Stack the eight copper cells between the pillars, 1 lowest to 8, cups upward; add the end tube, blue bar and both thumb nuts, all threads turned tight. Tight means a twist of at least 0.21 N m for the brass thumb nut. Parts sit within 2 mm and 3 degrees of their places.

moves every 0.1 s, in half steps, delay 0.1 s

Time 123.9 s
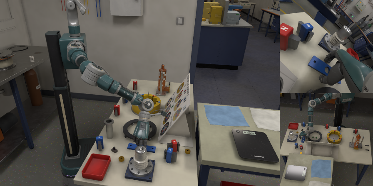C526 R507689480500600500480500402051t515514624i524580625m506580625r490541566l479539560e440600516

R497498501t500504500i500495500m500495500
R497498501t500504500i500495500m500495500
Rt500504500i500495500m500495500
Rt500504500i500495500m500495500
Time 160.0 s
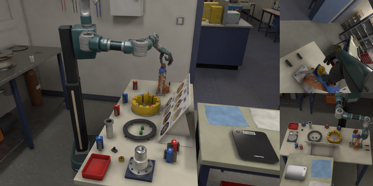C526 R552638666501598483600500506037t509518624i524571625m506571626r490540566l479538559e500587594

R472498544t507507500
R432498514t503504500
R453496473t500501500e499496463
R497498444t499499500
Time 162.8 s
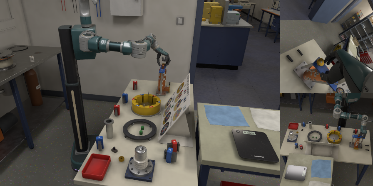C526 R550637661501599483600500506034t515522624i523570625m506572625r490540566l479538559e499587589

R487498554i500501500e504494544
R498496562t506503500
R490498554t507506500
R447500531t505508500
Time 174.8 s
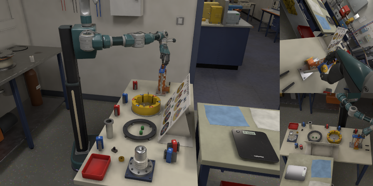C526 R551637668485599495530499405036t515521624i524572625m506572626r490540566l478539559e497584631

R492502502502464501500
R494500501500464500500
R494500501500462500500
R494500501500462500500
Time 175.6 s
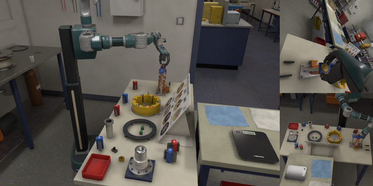C526 R549638668489599487575500434035t515521624i524572625m506572626r490540566l479539560e500581616

R494500501500464500500
R496500502500464500500
R496500502502464501500
R496500502502464501500
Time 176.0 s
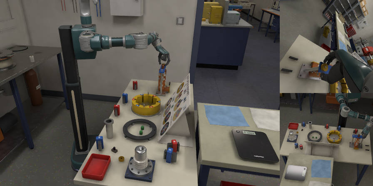C526 R549638668492598484590500456035t515521624i524572625m506572626r490540566l479539560e501580609

R494500501500464500500e500488468
R493500503500464500500
R494500501500464500500
R496500502502464501500
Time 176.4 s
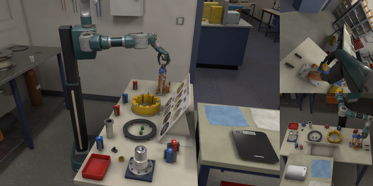C526 R548638668497598483598500482035t515521624i524572625m506572626r490540566l479539560e501578602

R496500502502466501500
R496500502500478500500
hold
hold
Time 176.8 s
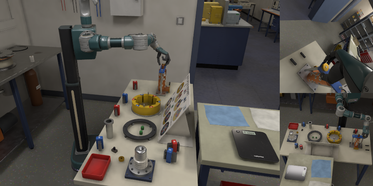C526 R548638668500599483600500505036t515521624i524572625m506572626r490540566l479539560e500578596

R501496503t500502500i500498500m500497500
R503492502t500507500i500492500m500494500
Rt500510500i500495500
R499498502500502500500t500504500i500495500m500494500
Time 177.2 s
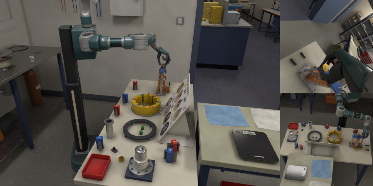C526 R549637668501599483600500505031t515523624i524570625m506569626r490540566l479539560e500578596

R499500502500506500500i500495500m500499499
R499500502500508500500t501512496i499493498m500493497r500500499l500500499
R497500501500516500500t502526491i498488496m499487494r500500497l500500497
R497498501500524500500t503531488i498486495m499484494
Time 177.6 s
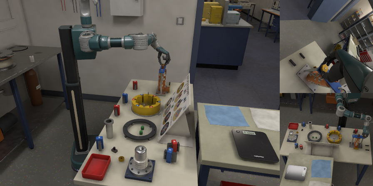C526 R549637668500599483600500502022t515528624i524564626m506567625r490540566l479539560e500578597

R499498502500528500500t502524491i498489496m499487495r500500497
R500498500498532499500t503525491i498488496m500485495r500500497l501501498
R498498499498534499500t505528489i498486495m500483493l501501498
R498500499499534497500t507530487i497485495m499481492r500500497l501501498
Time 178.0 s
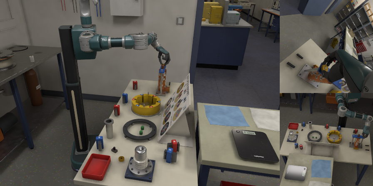C526 R549637669496599484598501482018t513531623i524562625m506566625r490540562l479540556e501579602

R497502498500532500500t507527489i497487495r500500497l500500498e500504532
R497504498500532500500t506523490i498490496m499486494l500500498
R495506497497534501500t506519492i499493497m500488495r500501497l500500498
R493506495497534501500t506516494i499494498m500489496l500501498
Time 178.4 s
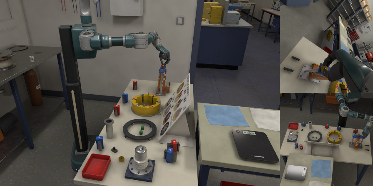C526 R550636669493599485591500460010t511536622i523558624m506565625r490540559l479540554e501579608

R493506495499534502500t506512496i499496499m499490497
R493506495499534502500t506510497i499498499m499491497r499501499l500501499
R492506494499526502500t506508497m499492497
R496498499500498500500t506506498i499500500m499493498r500501499
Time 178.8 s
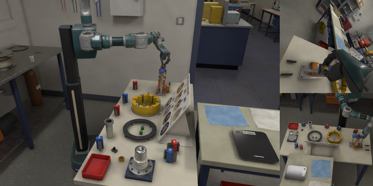C526 R550636669490599487579500439010t510536622i524557624m507565625r490541557l478541552e500581615

Rr500502499
hold
R498500499500500500500m499493497
hold
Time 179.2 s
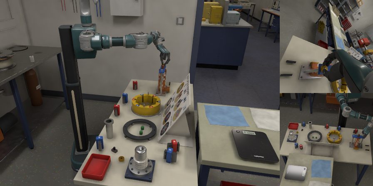C526 R550636669491599487580499440011t513535622i524559624m507565625r490543556l478542551e500581614

hold
Rt503504499i500501500m499495498r500499501l500500501
R496500499t503495501i500507501m499501499r500498504l500500503
Rt503488502i501512501m500506500r500499506l501498507
Rt502487502i500512501m500507500r500498508l500498504
Rt501487502l500499502
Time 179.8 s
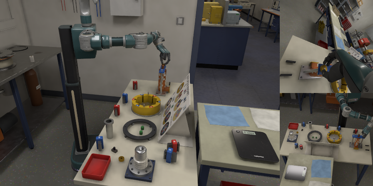C526 R550636668491599487580500440023t515529623i524567625m506568625r490542561l478540556e500581614

Rt500494500l500500502
Rt500499500r500500502
hold
hold
Rl501499501
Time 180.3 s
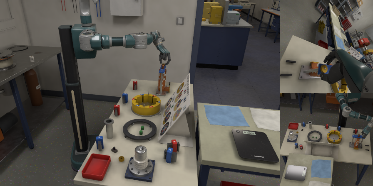C526 R550636668491599487580500440035t516521624i523572625m506572625r490540566l478540559e500581614

R496500502500488500500
R496500502500472500500
R496500499500464500500
R496502499500462500500
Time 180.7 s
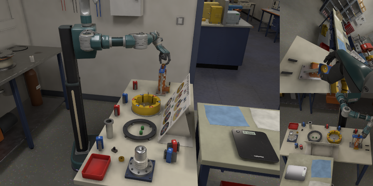C526 R550636669492599486587499451035t516522624i523572625m506572625r490540566l479539559e501581612

R496502499499462502500
R494502501499462502500e501492467
R494502501502462501500
R496502499502462501500
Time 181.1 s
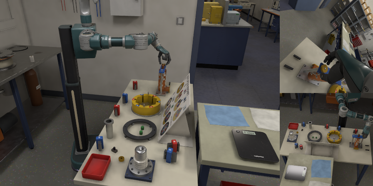C526 R549637668496599483597500477035t516522624i523572625m506572625r490540566l479539559e501579604

R496504499500462500500
R494502501500464500500
R496500502500476500500
hold
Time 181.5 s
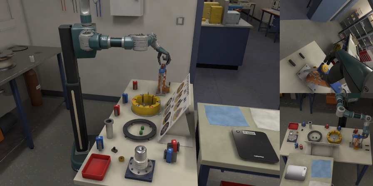C526 R549638668501599483600500504035t516522624i523572625m506572625r490540566l479539559e500579596

hold
R496498502t499502500i500499500m500499500
Rt499505500i500496500m500496500
R496498502
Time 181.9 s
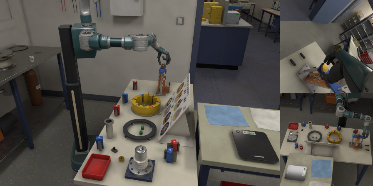C526 R549637668501599483600500506034t515523624i523572625m506571625r490540566l479539559e500579595

R496498502500502500500t500504500i500496500m500496500
R496498502500512500500t500504500i500496500m500496500
R499498502500522500500t500504500i500496500m500498500
R499500502500526500500t500499500i500496500m500501500
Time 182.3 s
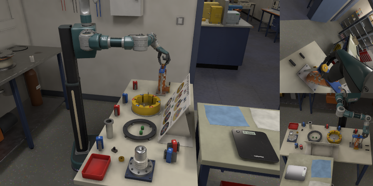C526 R549637668500599483600500500025t515527625i523567625m506568625r490540566l479539559e500579596

R499500502500528500500i500496500m500501500
R499500502498528499500t501511497i500497499m500494498r500500499l500500499
R497498501498528499500t502522493i499492497m499489496r500500497l500500497e503496531
R497498501498528499500t502523493i498491497m499488496
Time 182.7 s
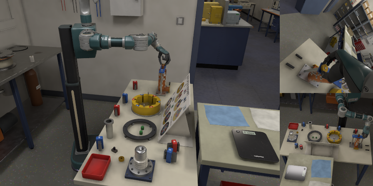C526 R549637668496599484598500480021t515529624i524564625m507567625r490540566l479539559e501580601

R497498501500528500500t503519494m499489496r500500497
R498498499500528500500t504521493i498490497m500487495r500500497l501501498
R498498499500530500500t505524491i498489496m500486494l501501498
R497498498498530499500t507527490i498489496m499484494r500500497l501501498
